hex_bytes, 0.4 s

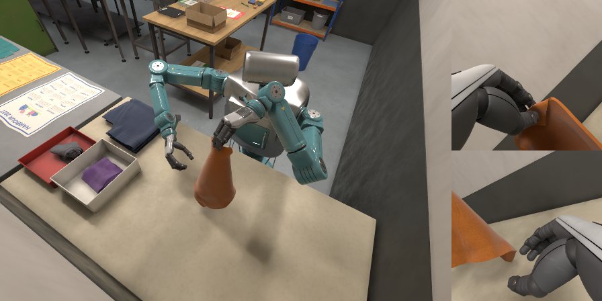R -111 756 520, 81 41 -41, -45 1 -89, 37, tips 15 21 124, 21 73 126, 4 74 125. L 18 498 410, -41 81 -41, 58 58 57, 1, tips 16 -43 122, 22 -59 126, 4 -58 126. Base. Camera 1684, 6 79 61, 100 -7 0

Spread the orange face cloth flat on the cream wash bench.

8008008008008008009C5800800800800800800800800800800800800800800800FFF800800800800800800800800800800800800
